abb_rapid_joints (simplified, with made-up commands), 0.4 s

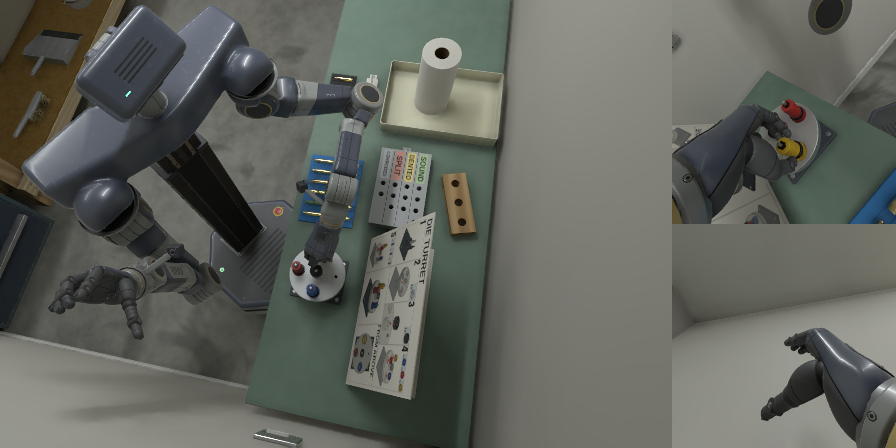R joints 8 29 12 141 1 -12 6, 350 -303 617, 82 -26 50, -52 -1 85, 96, tips 15 -12 123, 21 106 124, 4 106 125, -13 107 122, -28 104 102. L joints 50 61 -86 110 78 -69 -25, 391 59 111, 0 1 -100, -18 98 1, 30, tips 15 -24 124, 24 -70 126, 7 -69 126, -10 -41 65, -22 -39 58. Torso joints 634. Base. Camera 700 -117 1271, -26 21 -94, 75 66 -6
T_ROB_R: MoveAbsJ [7.7,28.6,12.3,140.7,0.9,-11.8,5.6], v10, fine, tool0;
T_ROB_R: g_MoveTo 96.0;
T_ROB_R: Set_thumb [14.9,-12.1,123.1];
T_ROB_R: Set_index [21.1,105.7,124.2];
T_ROB_R: Set_middle [4.0,106.3,125.3];
T_ROB_R: Set_ring [-12.5,106.7,121.6];
T_ROB_R: Set_little [-28.1,104.4,102.2];
T_ROB_L: MoveAbsJ [49.6,61.0,-85.9,109.7,78.0,-69.1,-24.7], v10, fine, tool0;
T_ROB_L: g_MoveTo 30.4;
T_ROB_L: Set_thumb [14.9,-24.2,124.1];
T_ROB_L: Set_index [23.8,-69.8,125.8];
T_ROB_L: Set_middle [6.8,-69.4,125.5];
T_ROB_L: Set_ring [-9.6,-40.6,64.5];
T_ROB_L: Set_little [-21.5,-39.4,58.4];
Set_torso [634.3];
Set_base [0.0,0.0,0.0];

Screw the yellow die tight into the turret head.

T_ROB_R: MoveAbsJ [7.7,28.7,12.3,140.6,0.9,-11.7,5.6], v10, fine, tool0;
T_ROB_R: Set_thumb [14.9,-12.0,123.1];
T_ROB_R: Set_ring [-12.6,106.7,121.6];
T_ROB_L: MoveAbsJ [47.9,50.8,-89.3,123.9,35.2,-80.6,33.8], v150, fine, tool0;
T_ROB_L: g_MoveTo 24.2;
T_ROB_L: Set_thumb [14.9,-28.0,125.1];
T_ROB_L: Set_index [23.8,-63.9,125.9];
T_ROB_L: Set_middle [6.8,-63.5,125.5];
T_ROB_L: Set_ring [-9.6,-40.6,65.8];
T_ROB_L: Set_little [-21.4,-39.4,58.8];
Set_base [0.0,-0.2,0.0];
